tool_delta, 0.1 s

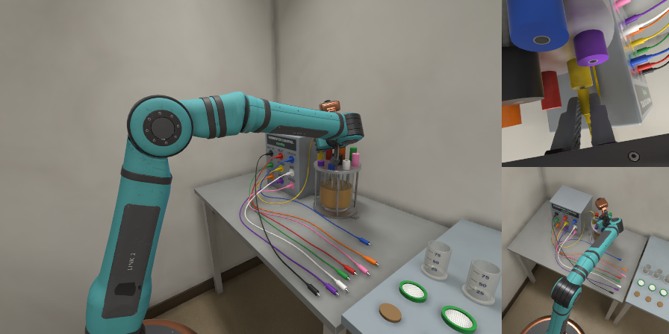R 274 243 911, -10 50 86, -99 1 -12, 12. Base. Camera 1251, -2 31 95, 100 7 0

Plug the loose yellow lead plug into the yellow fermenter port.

R509501505512503507489 B500500500
